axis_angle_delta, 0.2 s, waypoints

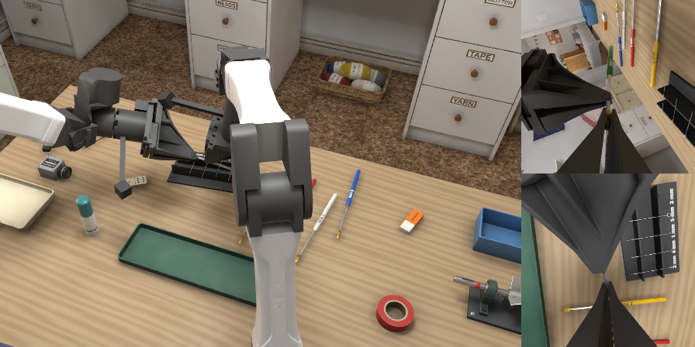R 436 -79 931, 11 17 -98, 99 8 12, 3. L 429 -45 933, 31 -91 -26, 35 36 -86, 6. Camera -261 -332 1642, 68 15 -71, 23 -97 2

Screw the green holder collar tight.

right position: 0.0 0.0 0.0; gripper: 0.0
left position: 0.1 0.1 -0.1; rotation: 0.11 -0.93 -0.34 23.0; gripper: 0.1
